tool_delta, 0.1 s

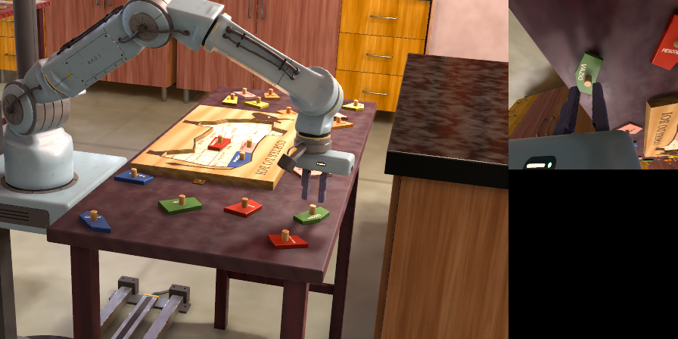R 130 524 1305, 0 100 -1, -94 0 35, 20. Base. Camera 575, 2 35 94, 100 -5 0

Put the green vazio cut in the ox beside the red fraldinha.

R500500502500500500500
